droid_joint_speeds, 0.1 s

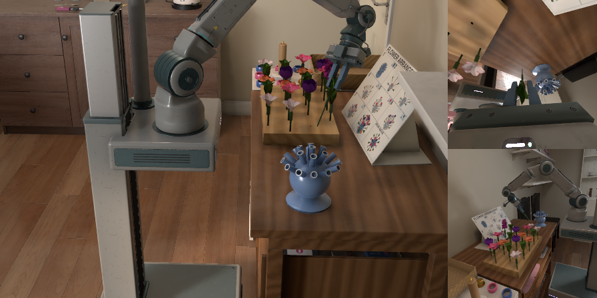R joints -34 41 -17 83 -7 86 -25, 520 132 242, -35 -44 -82, 72 -69 6, 20. Torso joints 530. Base. Camera 259 -1597 889, -4 89 -45, 100 4 0

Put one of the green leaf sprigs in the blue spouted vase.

[0.14, 0.39, -0.06, -0.22, -0.61, 0.31, -0.61, 0.90, 0.000, 0.000, 0.000, 0.00]
